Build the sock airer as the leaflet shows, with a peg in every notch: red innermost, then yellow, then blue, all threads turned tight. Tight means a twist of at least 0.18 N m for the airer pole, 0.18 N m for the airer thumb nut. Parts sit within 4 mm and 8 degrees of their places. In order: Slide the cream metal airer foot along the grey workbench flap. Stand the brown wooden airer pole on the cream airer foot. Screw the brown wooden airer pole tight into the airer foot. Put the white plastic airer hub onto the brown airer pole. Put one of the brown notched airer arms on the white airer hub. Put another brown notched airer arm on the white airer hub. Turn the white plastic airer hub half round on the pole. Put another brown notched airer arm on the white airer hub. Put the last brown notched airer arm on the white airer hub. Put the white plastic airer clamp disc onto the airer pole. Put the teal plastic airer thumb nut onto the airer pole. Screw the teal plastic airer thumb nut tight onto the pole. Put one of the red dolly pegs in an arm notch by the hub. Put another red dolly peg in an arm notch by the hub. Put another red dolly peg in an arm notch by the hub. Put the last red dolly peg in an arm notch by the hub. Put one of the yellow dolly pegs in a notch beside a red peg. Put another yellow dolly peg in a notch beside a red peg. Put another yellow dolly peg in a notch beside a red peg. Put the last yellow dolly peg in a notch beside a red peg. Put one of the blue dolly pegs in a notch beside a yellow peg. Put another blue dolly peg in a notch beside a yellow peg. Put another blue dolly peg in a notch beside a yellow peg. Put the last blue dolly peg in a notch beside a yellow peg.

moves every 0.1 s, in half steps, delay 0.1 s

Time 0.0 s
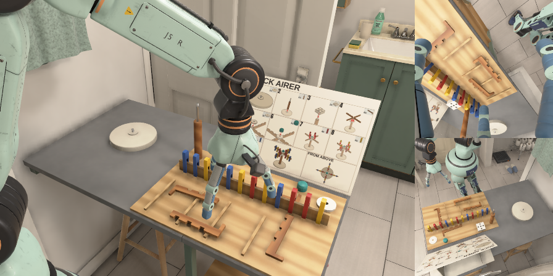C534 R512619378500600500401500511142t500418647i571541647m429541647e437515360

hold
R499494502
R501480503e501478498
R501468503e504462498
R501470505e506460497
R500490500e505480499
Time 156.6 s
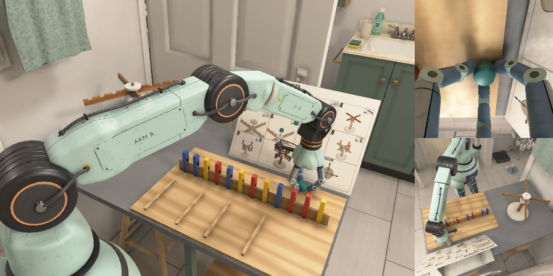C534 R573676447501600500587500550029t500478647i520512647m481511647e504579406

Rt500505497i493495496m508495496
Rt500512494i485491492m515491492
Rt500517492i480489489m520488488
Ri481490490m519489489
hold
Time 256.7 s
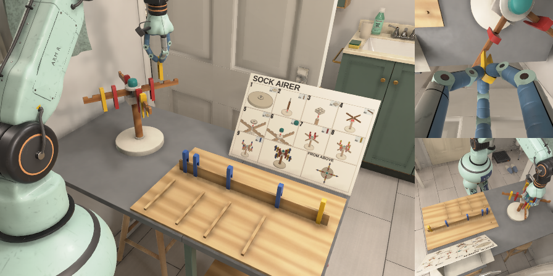C534 R459604525497600506452494588006t500492645i512505646m489505646e428528442

R500502500m516496491
R502504501i484496491
R502510501498500499500
R502516501497502498500
R502520501t500503498
R502524501i484496492
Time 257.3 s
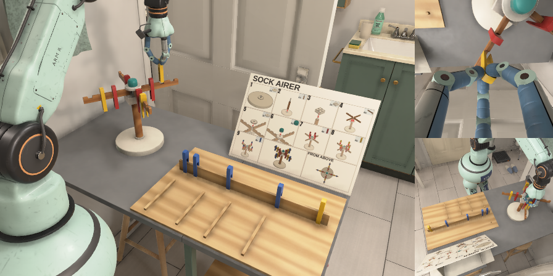C534 R459606525498600504453495588006t500492645i512505646m489505646e428529443

R500534500
R500542500
R500546500
R500546500
R500536500
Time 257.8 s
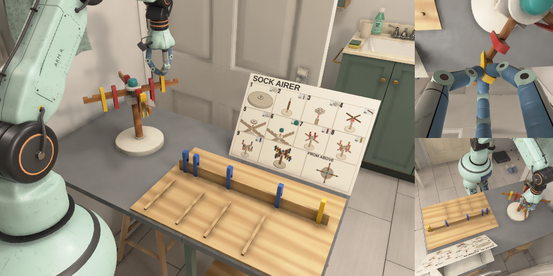C534 R460617525498600504453496588006t500491645i512505646m489505646e429530445

R500522500
R500510500
hold
hold
R500502500t500502499i488497494m512497494
R500500500t500501500i496499498m504499498
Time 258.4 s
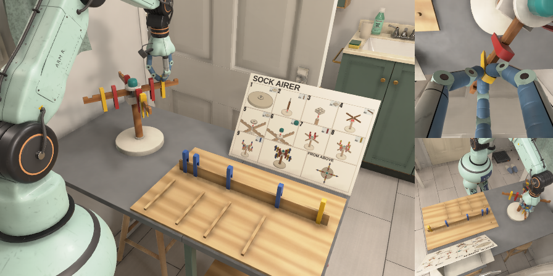C534 R460621525498600504453495588006t500491645i512505646m489505646e429532446

R500492500t500499500i501501500m499501500
R501480498t500497500i503502500m497502500
R507466492500502500500t500495500i504502500m496502500
R517460482500508500500t500490501i507505500m493505500
R548484454497524501500t500491501i504504500m495504500
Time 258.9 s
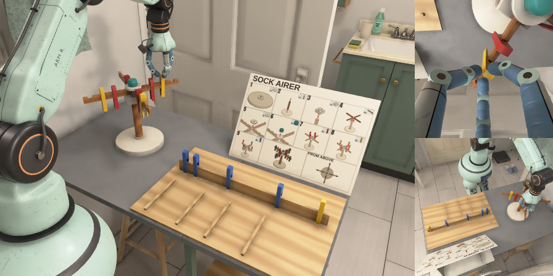C534 R461616524498600504454495589014t500487645i515507646m486507646e429530445

R578514425497540501500
R593530411497548501500t500497501i500501501
R594530409498548499500
R594532409498548499500
R594532409498548499500
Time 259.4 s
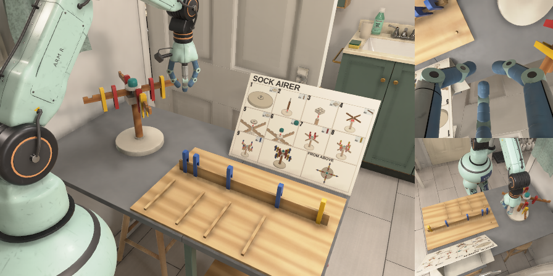C534 R482620504499600503491497600026t500479647i519511647m481510646e436526436

R594532409497548501500
R594532409497546501500
R593532411497546498500
R594532409497548498500
R592532410498548499500
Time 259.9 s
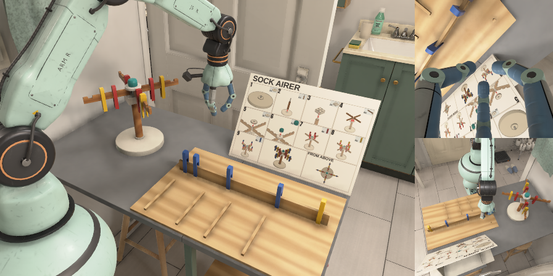C534 R509629479500600502535498593026t500479647i519511647m481510646e448527428

R592532412498548499500
R593532411498548499500
R594532409498548499500
R592530412498546499500
R594532409498548499500
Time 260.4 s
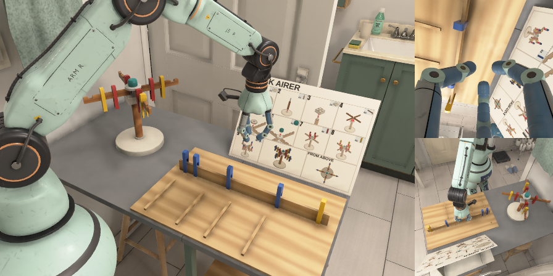C534 R535638455500600501573500568026t500479647i519511647m481510646e464534420

R593534411499548497500
R594534409499548497500
R593532411498546499500
R592530412498546499500
R591530414499546497500
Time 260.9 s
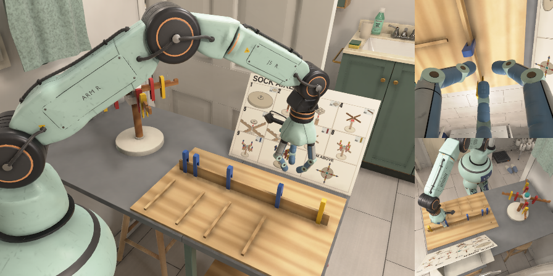C534 R560647430499600500596501530026t500479647i519511647m481510646e481549410

R583530421499542497500
R563524439499532497500
R537514464501518498500
R518504485501508498500
hold
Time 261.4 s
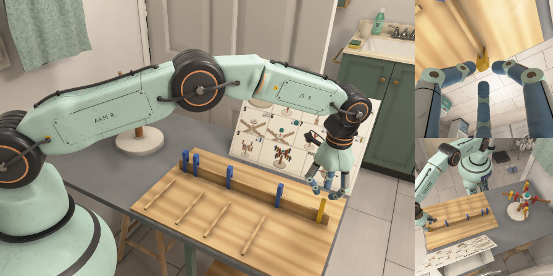C534 R577652414500600501600500501026t500479647i519511647m481510646e493569401

R500500500498500499500
hold
hold
R502508501
R502516501
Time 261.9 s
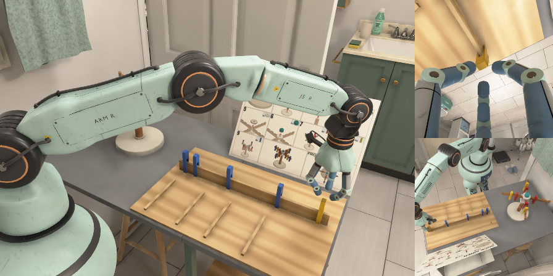C534 R578652414501600500600499500026t500479647i519511647m481510646e494570400

R500526500
R499532502t500506500i495497500m504498501
R499528502
R502520501t500506499i495497499m504498500
Rt500506500i495497500m505497500
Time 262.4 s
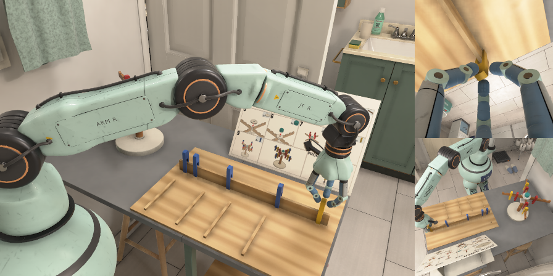C534 R578659414501600500600499500018t500484647i515508647m484509647e495573401

R500502500t500505500i495497500m505497500
Rt500501500m503499500
Rt500499499i495497499m500500499
Rt500504498i497498498m505497497
Rt500509497i493496496m510494495
